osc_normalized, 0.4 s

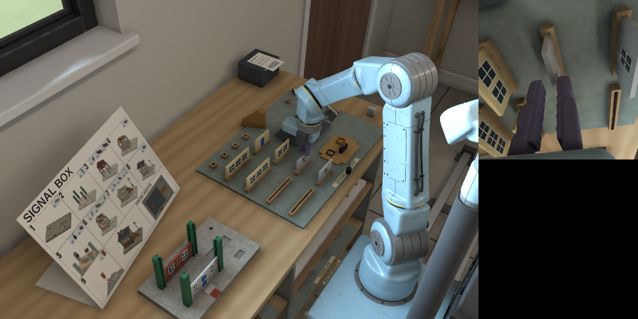R 408 -145 79, 0 0 -100, -100 2 0, 13. Base. Camera -74 863 1062, 43 -60 -68, -82 -58 0

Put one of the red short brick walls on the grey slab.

[0.013, -0.002, -0.045, 0.000, 0.000, 0.000, 0.64, 0.000, 0.000, 0.000]
